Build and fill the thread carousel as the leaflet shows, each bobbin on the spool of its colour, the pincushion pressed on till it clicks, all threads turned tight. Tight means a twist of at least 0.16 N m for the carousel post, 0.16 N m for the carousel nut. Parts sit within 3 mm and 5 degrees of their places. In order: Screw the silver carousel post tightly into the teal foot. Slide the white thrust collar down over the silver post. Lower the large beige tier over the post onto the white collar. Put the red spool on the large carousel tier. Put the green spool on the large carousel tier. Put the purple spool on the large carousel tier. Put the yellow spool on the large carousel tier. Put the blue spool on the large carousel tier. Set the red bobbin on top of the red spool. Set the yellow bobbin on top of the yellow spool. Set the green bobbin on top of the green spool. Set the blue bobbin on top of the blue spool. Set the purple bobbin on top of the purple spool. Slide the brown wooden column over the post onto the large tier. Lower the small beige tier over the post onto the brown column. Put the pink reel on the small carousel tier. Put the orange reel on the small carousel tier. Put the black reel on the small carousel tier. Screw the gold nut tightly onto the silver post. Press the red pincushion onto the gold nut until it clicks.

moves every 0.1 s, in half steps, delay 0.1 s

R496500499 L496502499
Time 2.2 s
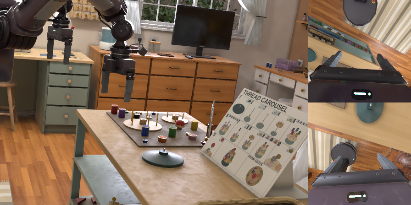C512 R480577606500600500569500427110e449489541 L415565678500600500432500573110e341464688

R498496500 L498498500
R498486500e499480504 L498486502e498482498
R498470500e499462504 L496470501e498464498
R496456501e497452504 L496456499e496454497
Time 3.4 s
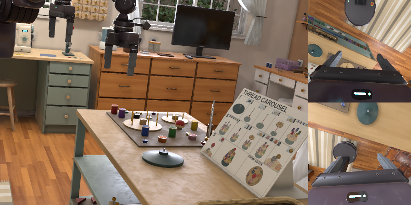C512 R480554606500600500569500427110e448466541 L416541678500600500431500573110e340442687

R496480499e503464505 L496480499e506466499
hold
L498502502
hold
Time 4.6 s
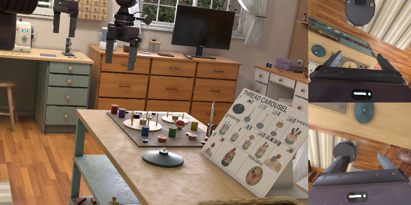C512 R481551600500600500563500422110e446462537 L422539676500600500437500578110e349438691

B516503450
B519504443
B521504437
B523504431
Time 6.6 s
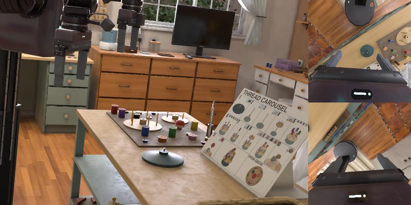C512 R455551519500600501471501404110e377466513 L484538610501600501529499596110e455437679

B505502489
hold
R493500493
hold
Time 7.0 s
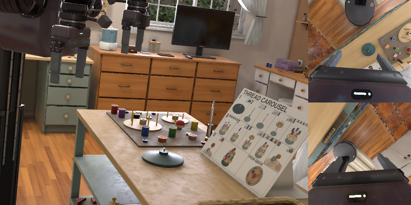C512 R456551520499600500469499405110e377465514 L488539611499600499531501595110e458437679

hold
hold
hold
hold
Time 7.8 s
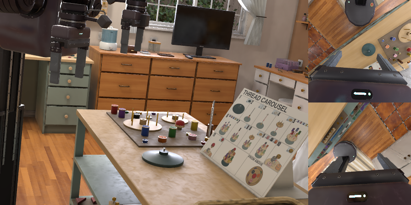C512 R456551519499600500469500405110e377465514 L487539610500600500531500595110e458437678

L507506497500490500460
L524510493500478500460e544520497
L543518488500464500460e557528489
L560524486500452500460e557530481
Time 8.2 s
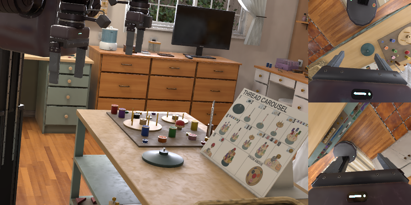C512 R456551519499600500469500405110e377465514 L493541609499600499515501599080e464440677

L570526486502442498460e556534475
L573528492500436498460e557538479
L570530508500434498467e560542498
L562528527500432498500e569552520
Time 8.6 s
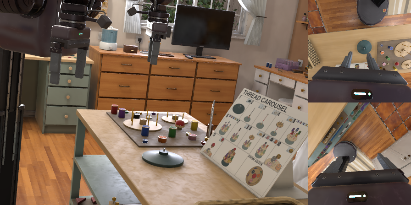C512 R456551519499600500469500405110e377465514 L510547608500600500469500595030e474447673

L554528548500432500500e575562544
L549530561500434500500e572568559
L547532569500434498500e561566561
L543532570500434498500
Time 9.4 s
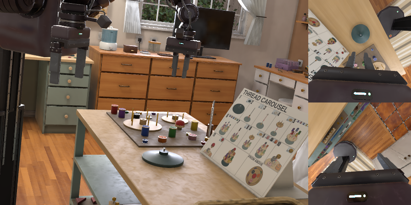C512 R456551519500600500469500405110e377465513 L533559637500600500402500522026e491465696

L545530570500434500500
L545530570500434498500
L543530570502434498500
L543528568502434500500
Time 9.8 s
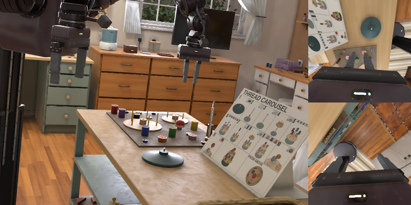C512 R456551519499600500469500405110e377465513 L544566653500600500404500471026e492472704

L543528568500432500500e520550510
L543530570500432500500e521554508
L541530571502434500500
L541530571502434500500
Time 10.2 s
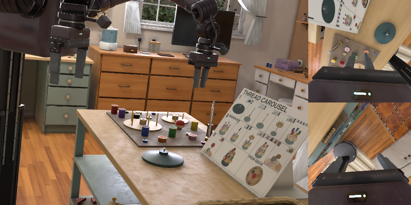C512 R456551519499600500469500405110e377465513 L556572668499600500431499428026e494481710

L541530571500434500500
L539530571500434500500
L537528569502434500500
L532526564502438500500
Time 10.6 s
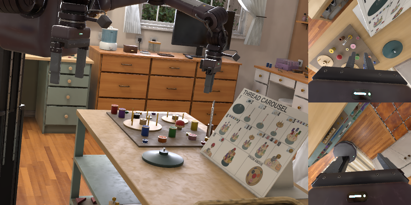C512 R456551519499600500469500405110e377465513 L566578685498600499475499403026e496487711

L523524549502450500500
L511522535502464500500
L496516518502480502500
L481512502502492502500
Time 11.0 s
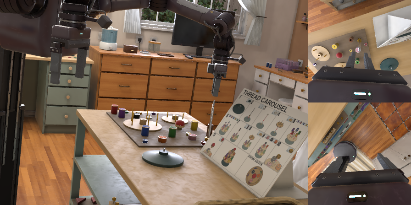C512 R456551519499600500469500405110e376465513 L574582694499600500505500400026e498492709

L473512491
hold
hold
hold
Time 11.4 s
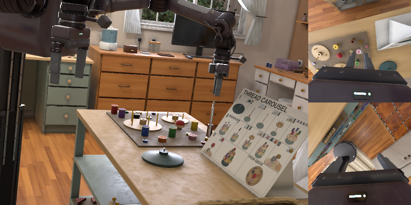C512 R456551519499600500469500405110e376466513 L575581695501600500507500400026e498492709

hold
L468514485
hold
hold
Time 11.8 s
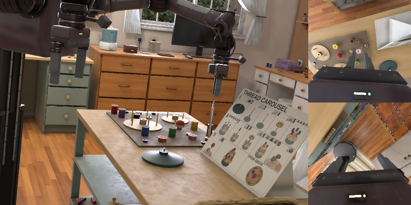C512 R456551519499600500469500405110e377465513 L574582694500600500507500400026e498492709

hold
L470512488
hold
hold
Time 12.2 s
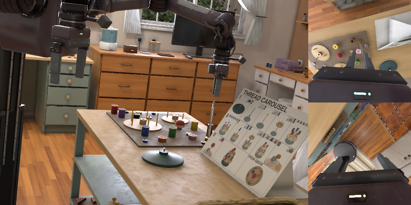C512 R456551519499600500469500405110e376465513 L574582695500600500507500400026e497492709

hold
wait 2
L469516483499506506500
L469522481
L469534481501506506500
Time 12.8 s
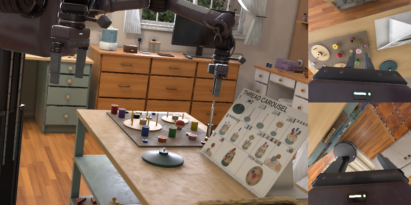C512 R456551519499600500469500405110e377465513 L574582694500600499506499400026e498493709

L469544481501506506500
L469556481
L469566483501506506500
R487498491 L470568486
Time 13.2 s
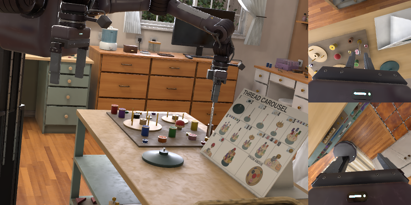C512 R456551519499600500469500405110e377465513 L573591692499600500505500400026e499497707

L470566486499504504500
L470556488
L470544488499504504474
L470530488
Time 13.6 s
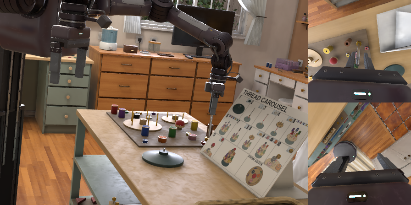C512 R456551519499600500469500405110e376465513 L573602692498600500504500400026e501503706

L468520487
L466514485
hold
L464512485
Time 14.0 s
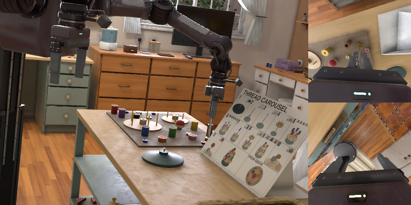C512 R456551519499600500469500405110e376466513 L573604693499600500504500400010e501504706

hold
hold
hold
L465504483
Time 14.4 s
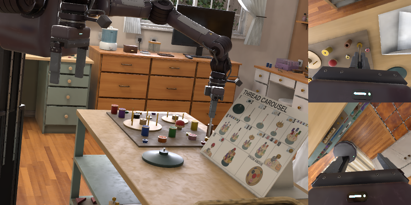C512 R456551519499600500469500405110e376465513 L573604693499600500504500400009e501504706

L465496483
L465484483
L465474481499502506500
L460466474499494506500e515512466
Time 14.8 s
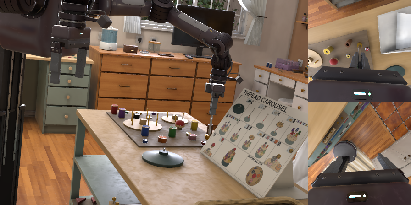C512 R456551519499600500469500405110e376466513 L574599692499600500506500400009e500501707

L453468462499484504500
Re553462513 L443482450501472506500
R488498489 L439490439501460506500
L439498428499446504500
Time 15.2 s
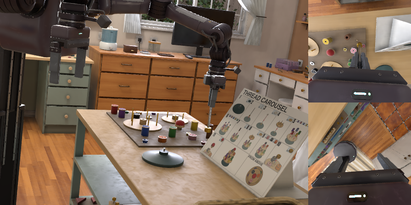C512 R455551519499600500469500405110e376464514 L568591685499600500530500405009e498499711

L438504422500438502500
L438504422502436502500e514512472
L442502423502432502500e517508465
L447498428500430500500e515502466
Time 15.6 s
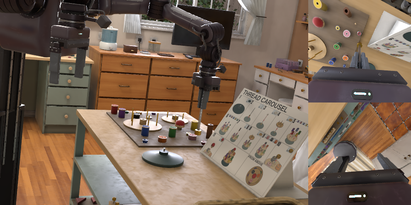C512 R456551519499600500469500405110e376464514 L557592669499600499571500430009e498500712

L447500428500430500500e516494462
L449500428500430500500e516494460
L450498427500430500500e519504459
L447500428500430500500e517502458
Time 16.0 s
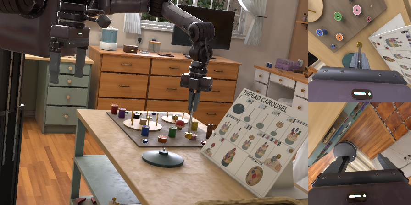C512 R455551519499600500469500405110e376464514 L546592654500600499597500475009e499498708

L447500428500432500500e517506455
L447500428500432502500e515504454
L447500428500430502500e516504452
L449498430500432500500e513500454
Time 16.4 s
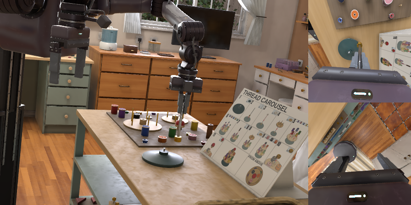C512 R456551519499600500469500405110e377464514 L536592638500600499596500527009e502497700

L452500435500438500500e511498453
L460500447500448500500e508502459
L468500459500460500500
L477500473500474500500
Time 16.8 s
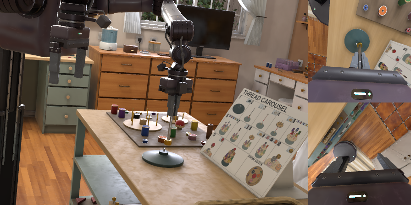C512 R455551519499600500469500405110e377464514 L528592626501600499579500562009e504497691

L487500485500486500500e502504488
L493500494500494500500e501500494
L495500497e501500496
hold
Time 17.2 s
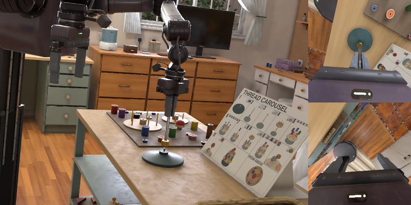C512 R456551519499600500469500405110e377464514 L527592625501600499574500567009e504496690

hold
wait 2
L492500498
L490500498
hold
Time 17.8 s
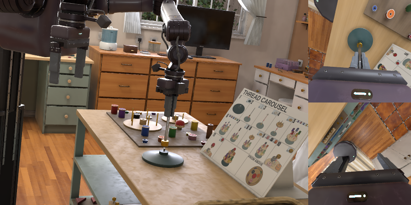C512 R456551519499600500469500405110e377464514 L526592624501600499574500567009e504496690

L495500497
hold
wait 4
L494504499
L494506499
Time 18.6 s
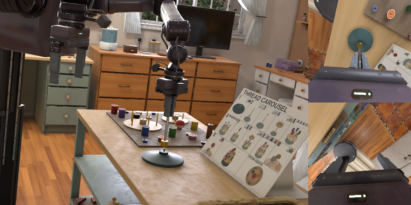C512 R456551519499600500469500405110e377464514 L526592624501600499574500567009e504496690

hold
hold
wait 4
L496502499
L498504502
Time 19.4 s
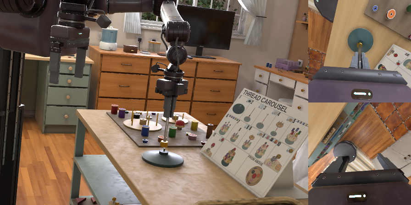C512 R456551519499600500469500405110e377464514 L526593624501600499574500567009e504496690

L497510504
L496514501
L496514501
L496514501
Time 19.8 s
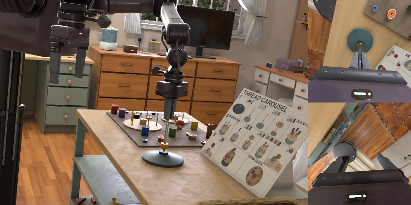C512 R455551519499600500469500405110e377464514 L526595625501600499574500567009e504498690

L496518501
L496520501
hold
L496520501
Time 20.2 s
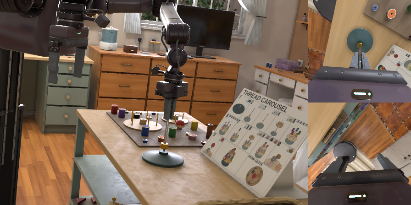C512 R455551519500600500469500405110e377464514 L526595625501600499574500567009e504498690

hold
R493500493
hold
L494516501
L496510501
L496504501
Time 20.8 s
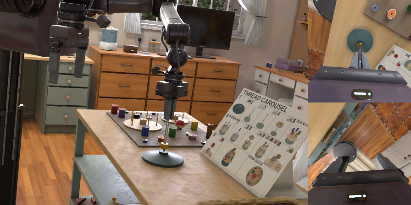C512 R455551519499600500469500405110e377464514 L526595625501600499575500567009e504498690

L494496501
L494492501
L492488498
hold
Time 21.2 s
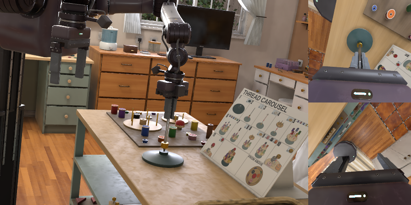C512 R456551519499600500469500405110e377464514 L526593625501600499574500567009e504497691

hold
L496500497
hold
hold
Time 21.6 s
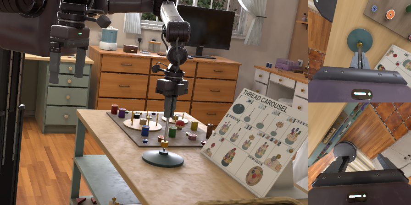C512 R456551519499600500469500405110e377464514 L526593625501600499574500567009e504497690

hold
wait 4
L496502499
L496506499
L496510499
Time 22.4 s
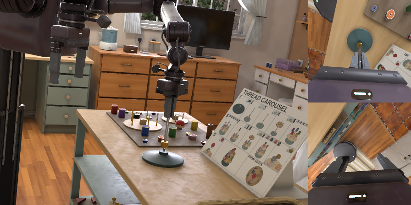C512 R456551519499600500469500405110e377464514 L526593625501600499574500567009e504497690

L496512499
L496514499
L494514499
L494510499
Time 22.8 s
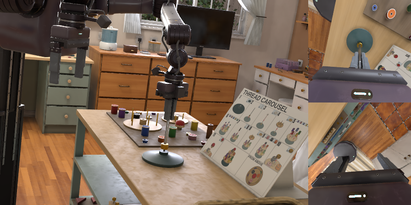C512 R456551519499600500469500405110e377464514 L527596625501600499574500567009e504499690

L495506497
hold
hold
L495506497500546500500e500492492
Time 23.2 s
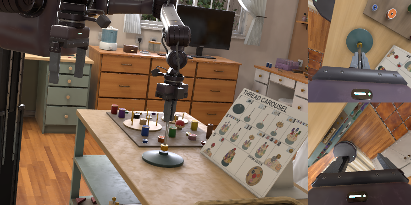C512 R455551519499600500469500405110e377464514 L527596626501600499574500567009e504499690

L495506497500592500500
L495506497500610500500
L495506497500612500500e498482487
L494506499500614500500
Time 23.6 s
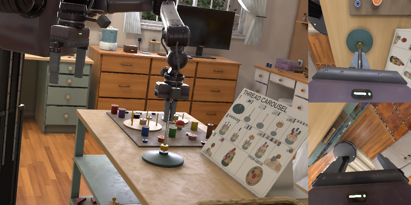C512 R455551519499600500469500405110e377464514 L526596625500600499600500508009e504493688

L494506499500614500500
L494506499500614500500
L494504499500614500500e500496490
L494504499500612500500e503510496
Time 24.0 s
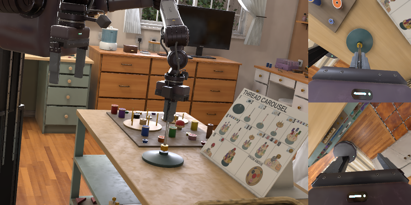C512 R455551519499600500469500405110e377464514 L526596626499600499572500430009e503489686

L494504499500612500500
L494504499500614500500e503510496
L494504499500614500500
L494504499500612500500e502510498
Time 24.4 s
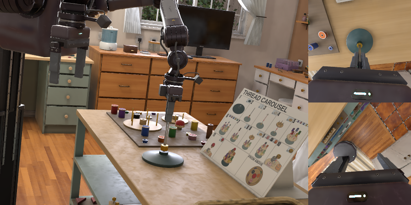C512 R456551519499600500469500405110e377464514 L526596626499600500495500400009e503488685

L494504499500612500500e504516501
L494504501500612500500
L494504501500612500500e502510500
L494502499500614500500e502512498
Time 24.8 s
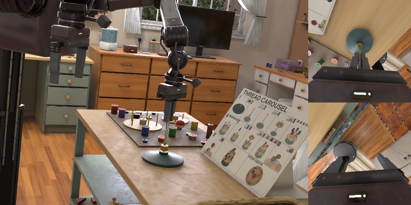C512 R456551519499600500469500405110e377464514 L526596626499600501422500438009e503489685

L496502499500612500500e502510500
L496502499500612500500e504514503
L496502499500612500500
L496502499500612500500e502510500
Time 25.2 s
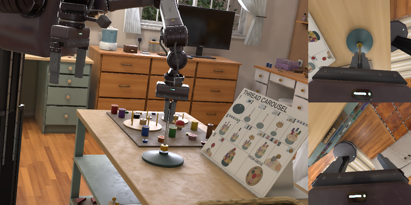C512 R456551519499600500469500405110e377464514 L526596626500600501402500518009e503488685

L496502499500612500500
L496502499500610500500
L496502499502604500510
L496502499502566500500
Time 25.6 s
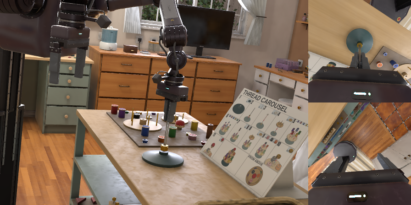C512 R455551519499600500469500405110e377464514 L526596626501600500448500585009e502485683

hold
hold
hold
L496500497500500500500
